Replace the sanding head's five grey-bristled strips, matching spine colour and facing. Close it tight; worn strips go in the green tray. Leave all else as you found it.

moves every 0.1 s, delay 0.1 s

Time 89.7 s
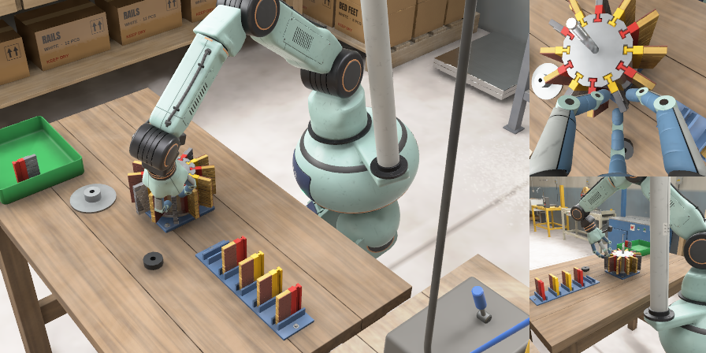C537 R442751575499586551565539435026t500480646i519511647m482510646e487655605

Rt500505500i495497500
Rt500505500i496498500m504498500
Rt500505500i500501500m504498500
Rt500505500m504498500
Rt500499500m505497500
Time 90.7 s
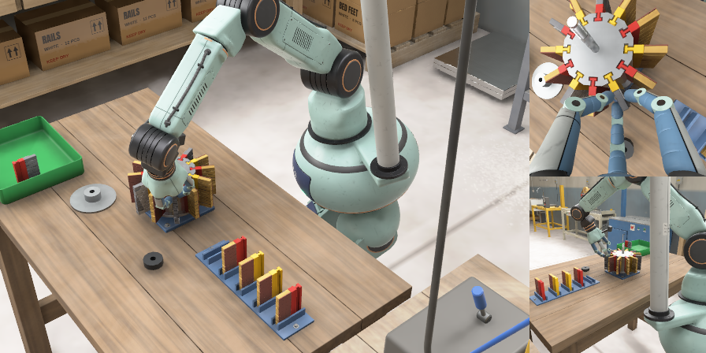C537 R442751575499586551565539435013t500485647i517509648m492504648e487655604

Rt500507497i490495495m509496494
Rt500511495i485492492m513494491
Rt500509495i485492492m513494491
Rt500507496i485492492m513495492
hold
R500498500t500506497
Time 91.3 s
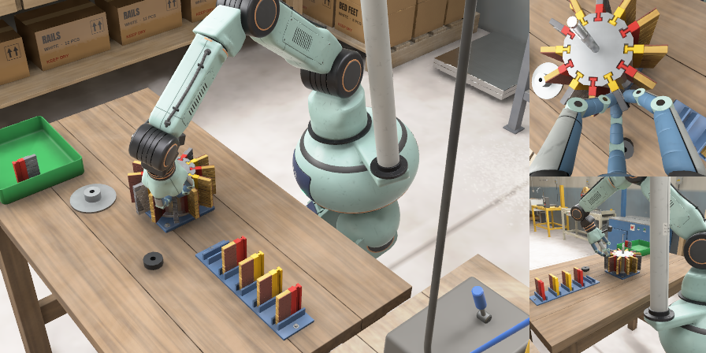C537 R442751575499586551565539435006t500490645i516508646m494501645e487655604

R500489500
R500478500m513496493
R500468500
R500460500
R499457500
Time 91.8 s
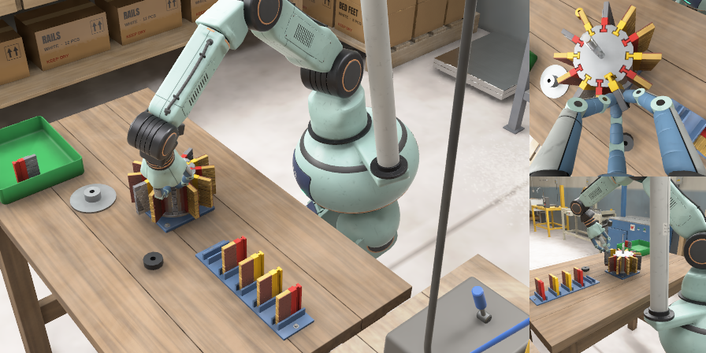C537 R442740575499586550565539435006t500490645i516508646m494501645e489650608

R499458501500501500500
R495464504499506500500
R490471508499512500500
R479484517497523500500
R470497525495533501500t500507497i485493493m513497493
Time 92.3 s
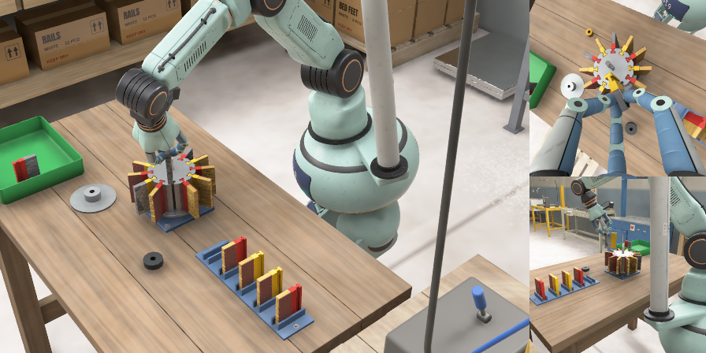C537 R439721577505588548556538426006t500490645i516508646m494501645e488648613

R464504531495540502500
R462506534496544502500
R462506534496545503500i485493492
R462506534497545504500t500507496
R463505535498545504500
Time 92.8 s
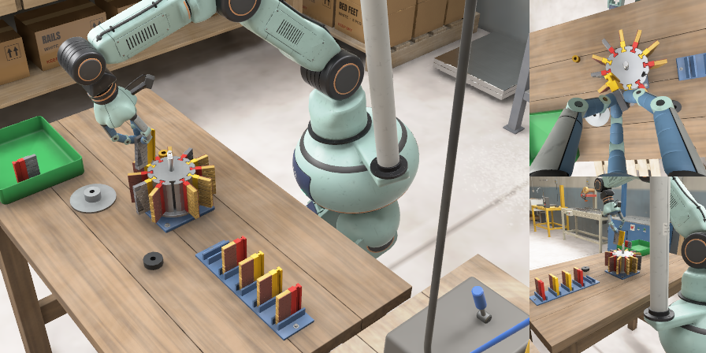C537 R420723594531592525485530406006t500490645i515508646m494501646e473655624

R463506535499544503500
R463506535500545503500
R463506535500545502500
R463506535500545502500
R463506534500545501500m513498493
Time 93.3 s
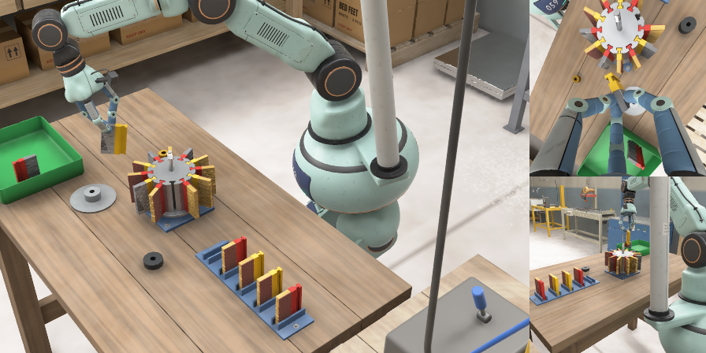C537 R400726612534594494418527450006t500491645i515508646m494501646e461662638

R464506534500545500500
R464506535500545500500
R464506534500545500500
R465506534499545499500
R465506533498545499500
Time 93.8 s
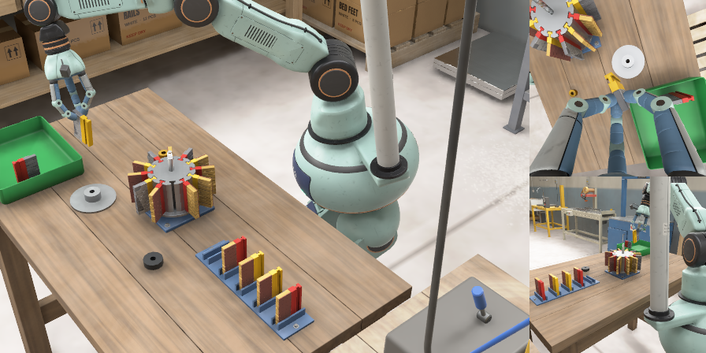C537 R380729629519594470408527528006t500491645i515509646m494501646e454670652

R464506534498546500500
R464506533497545501500
R465506532496545501500
R464506532495546502500
R465506532496545503500
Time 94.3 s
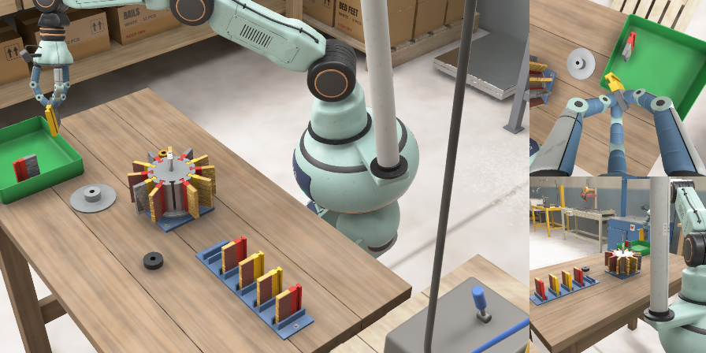C537 R360733647488591460461532586006t500491645i515509646m494501646e453673662

R467506531496543504500
R470506527497539504500
R477504520498530504500
R484503512499520504500
R492501505500510502500i486492492m513498493
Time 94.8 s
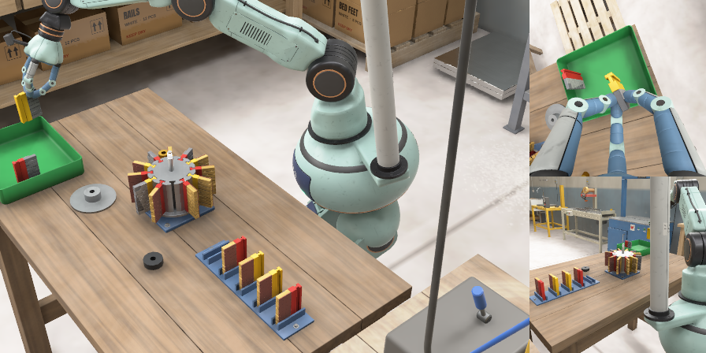C537 R343735662459587472521539590006t500491645i515508646m494501646e454672664

hold
R500500499501501501500
hold
hold
R501508498499500499500
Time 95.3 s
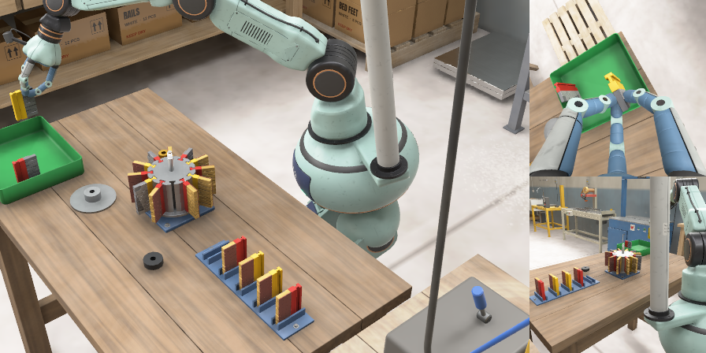C537 R342735662456586475526539588006t500491645i516508646m494501646e454671664

R501518496
R501529497
R501536499500501500500
R500538500
R500534500
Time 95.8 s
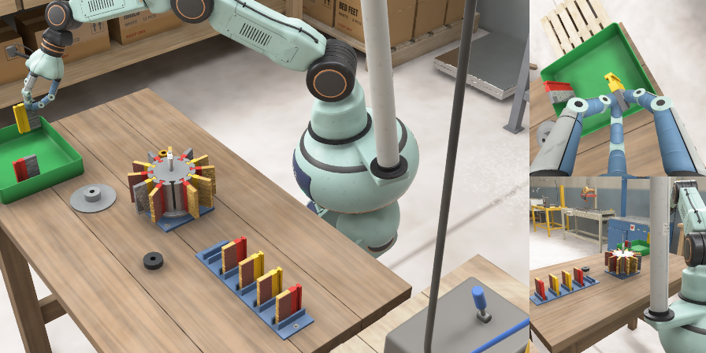C537 R342749661456586475527540588006t500491645i516508646m494501646e452675664

R501526500
R501515500
R500507499
R500503499
R500503500
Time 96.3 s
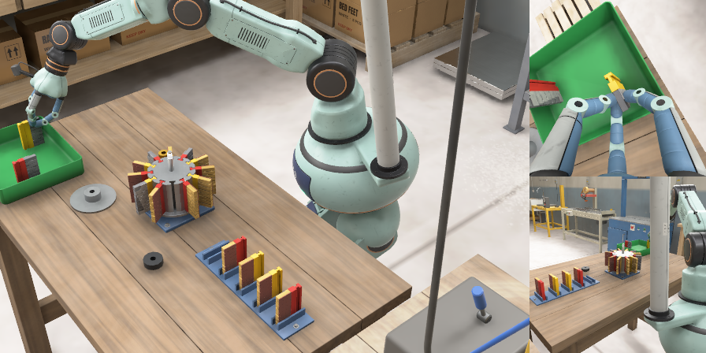C537 R342758661456586475527540588006t500491645i516508646m494501645e451677664

R500503500t500507496i485493493m512499494
R500500500500500500500
Rt500506497
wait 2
R500502500i487493494m510498495
Rt500502499i495497498m504500498
Rt500499500i501500500m499500500
R499499499t500497500i502502500m498502500
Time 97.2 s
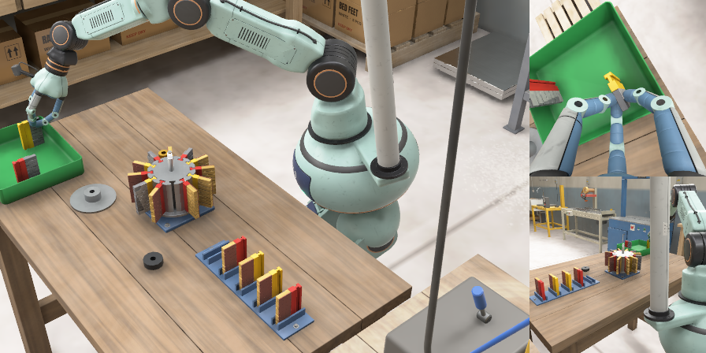C537 R342758661456586475527540588008t500490645i517508646m494501645e451677664

R499490499t500496500i504503500m496503500
R500478500t500486501i512508500m482512500
R502468499500499499500t500484502i513508500m481512501
R504464496500497499500t500487501i507505500m486510501
R512471488500491499500i499500500
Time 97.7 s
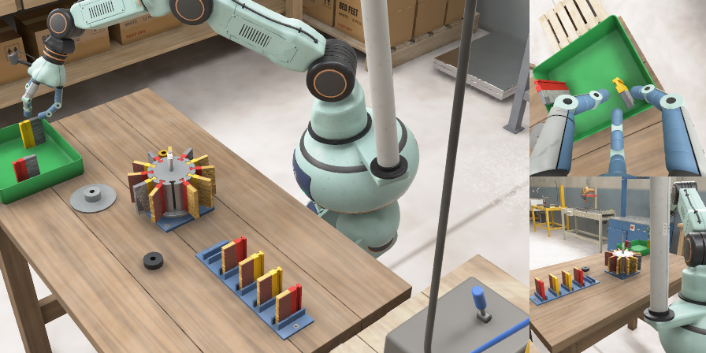C537 R343746660457586474526539588042t500473646i529516647m476513646e453672663

R522481479501485499500t500497500
R533491468501478499500i497499500
R541497461501473499500
R544499458502471499500
R544499458502471498500
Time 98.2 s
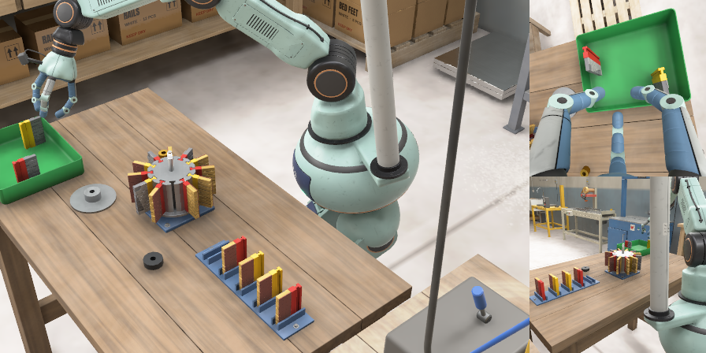C537 R362741643471588462489537592043t500471646i526515647m475515646e461659658

R545499456502470498500
R546499456502469498500
R546499456503470499500
R545499456503470499500
R545499456502470499500
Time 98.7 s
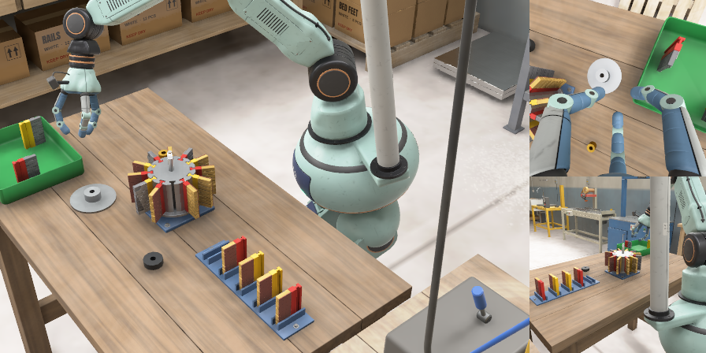C537 R387740620495590458442532575043t500470646i526515647m475515646e469651649

R545499456502470500500
R544500456502470500500
R545499455502470500500
R545499456502470501500
R545499456502470501500
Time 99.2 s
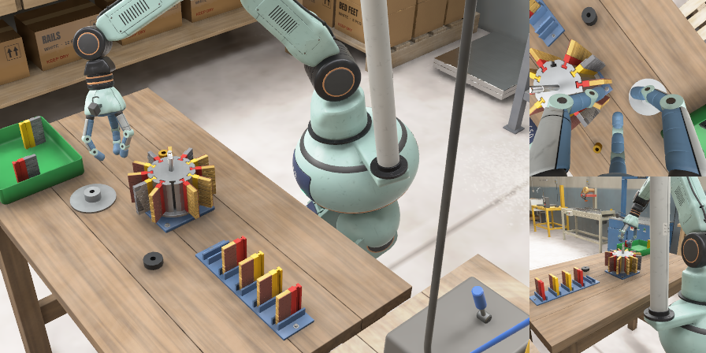C537 R412740596516592465410528534043t500470646i526515647m475515646e477645639

R546500455502470501500
R546499455501471501500
R545499456501471502500
R546499456501470502500
R545499456500471502500
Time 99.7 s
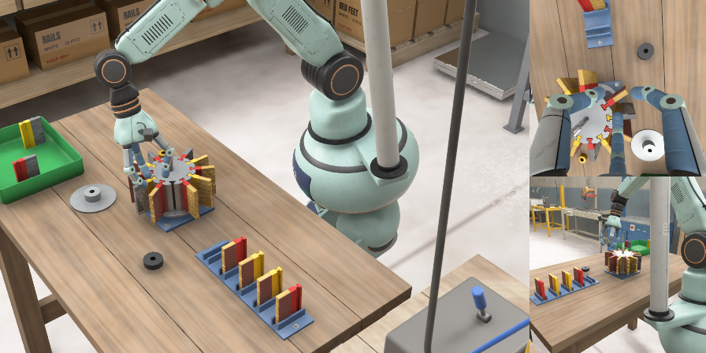C537 R438740573527594481405524481043t500470646i526515647m475515646e485643628

R545499457500471502500
R546499456500471502500
R546500456500471502500
R547500456499471502500
R546499456499471502500
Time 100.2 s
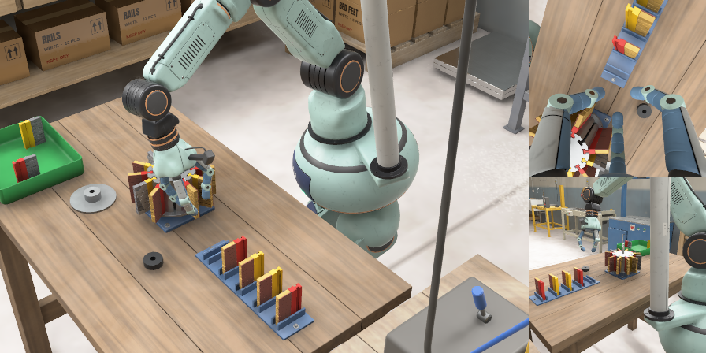C537 R463739550529596498428520434043t500470646i526515647m475515646e492644614

R545499457499472502500
R544501458498472501500
R538510465498476501500
R528519474499483501500
R516523485499490500500
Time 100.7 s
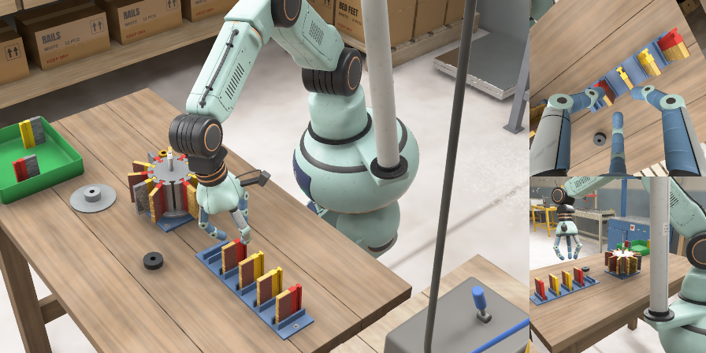C537 R484743530524597509464517408043t500470646i526515647m475515646e499651599

R506521494499496500500
R501513499
R500504500
hold
hold
R499507500t500505500i496497500m504498500
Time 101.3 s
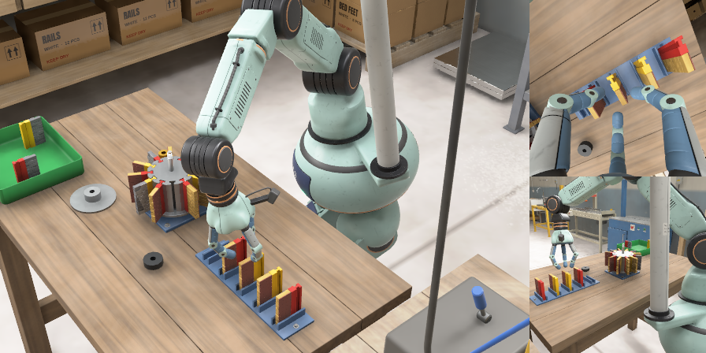C537 R485749529524597509468517407043t500470646i526515647m475515646e499653597

R498515500
R498517500i496497500m504498500
R499514500t500505500i496498500m504498500
R500510500i496498500m504498500
R500507500t500505500i495498500m504497500
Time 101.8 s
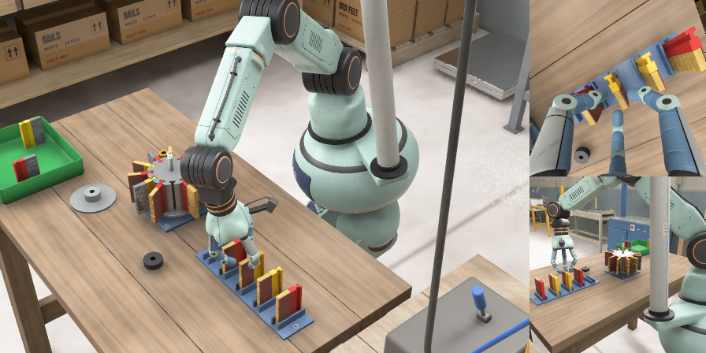C537 R485756529524597509468517407031t500477646i521512647m480512646e498656594

R500504500t500505500i495498500m504497500
Rt500505500i496497500m504497500
Rt500505500i496497500m504498500
Rt500505500i496497500m504498500
Rt500505500i499500500m504498500
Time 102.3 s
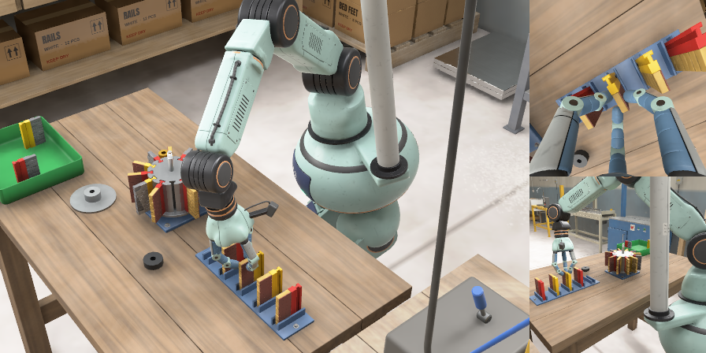C537 R485757529524597509467516407018t500484647i515509647m485508647e498656594

Rt500505500m505497500
Rt500499500m505497500
Rm505497500
Rm506497499
Rm507497499
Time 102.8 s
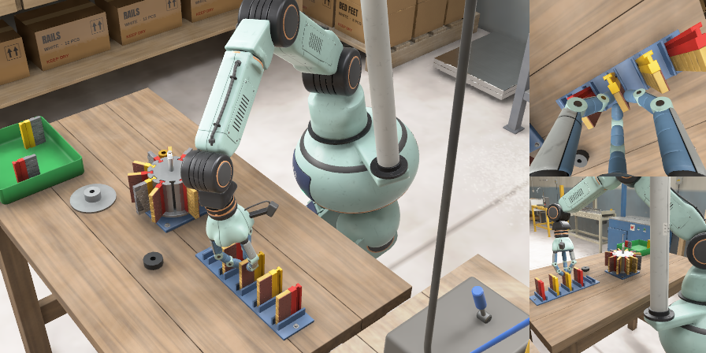C537 R485757529524597509467516407014t500486647i516509648m489505648e498656594

Rt500501500i497498499m503499499
Rt500506498i492495496m507497496
Rt500510495i486493493m512495492
Rt500511494i484492491m515493490
hold
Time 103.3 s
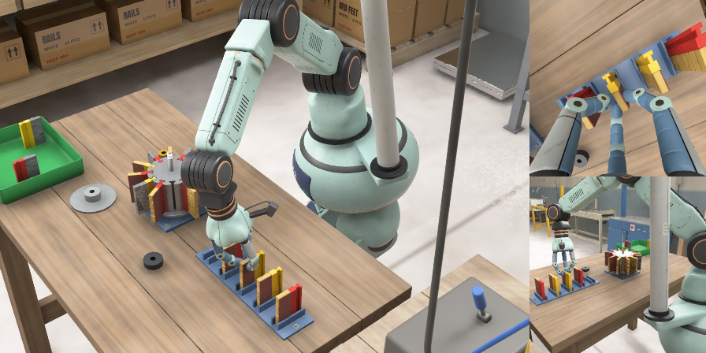C537 R485757529524597509467516407007t500490645i516508647m493501646e498656594

Rt500507497i484491492m513496493
R500498500
R500491500
R500481500m513497493
R499470501
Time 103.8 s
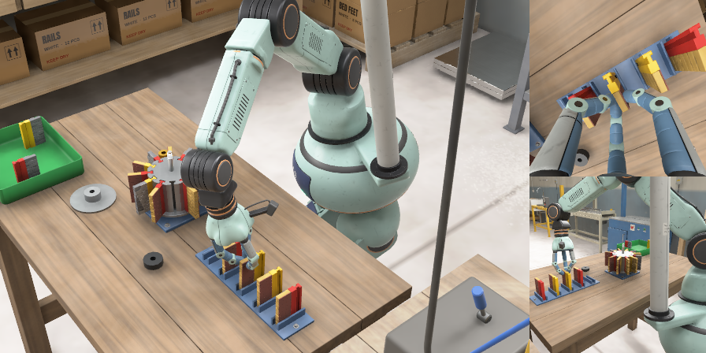C537 R485755529524597509467516407006t500490645i515508647m493501645e498655595

R497463502500498499500
R491462509500493499500
R483465519500488499500
R473473529501481500500
R466482536501476500500
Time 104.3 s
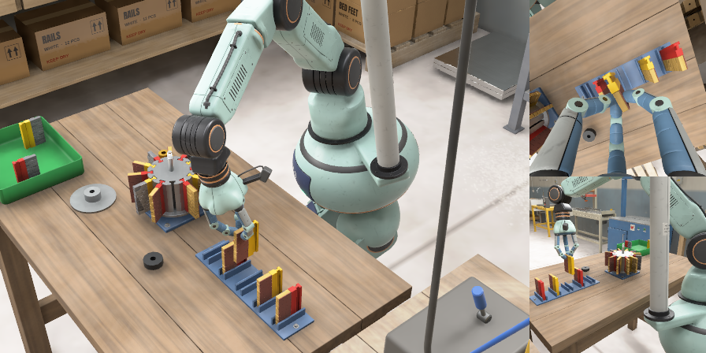C537 R479736535523597511480516403006t500490645i515508647m493501645e498648603

R462486540501473500500
R461487542501472500500
R463488542501472500500i484491491m513498493
R463487542501472500500
R463487541502473500500
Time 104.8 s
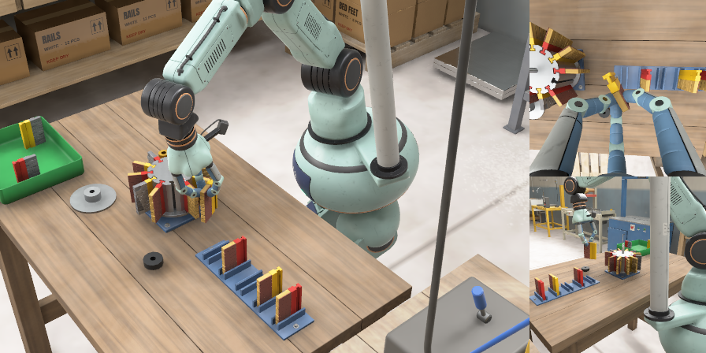C537 R461729554516596521524517404006t500490645i515508647m493501645e495645611

R465489539502475500500
R471495532501478501500
R479501524501484501500i484490491m514499493
R487509514501490501500
R493515507
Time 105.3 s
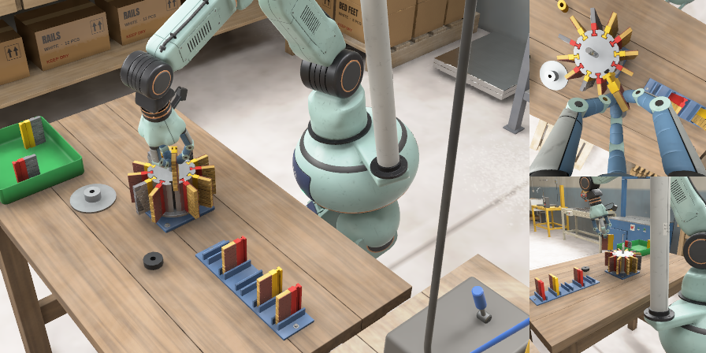C537 R443725574505596528562519424006t500490645i515508647m494501645e494641620

R498511502500498500500
hold
hold
R500500500
R499502500501501500500
